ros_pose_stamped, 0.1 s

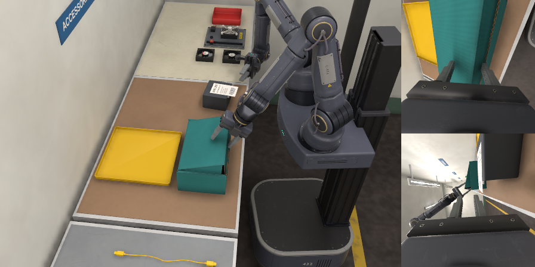R 310 -275 114, 50 87 0, 0 0 -100, 25. L 433 170 134, 48 -8 -87, -86 14 -49, 63. Base. Camera 551 1307 1199, -2 -74 -67, -100 4 0
right_pose: {position: {x: 0.3097, y: -0.2749, z: 0.1136}, orientation: {x: -0.682, y: 0.183, z: -0.182, w: 0.684}}
right_gripper: {position: 0.0249}
left_pose: {position: {x: 0.4334, y: 0.1701, z: 0.1344}, orientation: {x: -0.628, y: 0.736, z: -0.195, w: 0.161}}
left_gripper: {position: 0.0626}
base: {forward: 0.0000, left: 0.0000, turn_left: 0.000}

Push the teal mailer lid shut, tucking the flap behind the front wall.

right_pose: {position: {x: 0.3093, y: -0.2751, z: 0.1138}, orientation: {x: -0.682, y: 0.182, z: -0.182, w: 0.684}}
left_pose: {position: {x: 0.4347, y: 0.1699, z: 0.1380}, orientation: {x: -0.627, y: 0.742, z: -0.183, w: 0.154}}
left_gripper: {position: 0.0624}
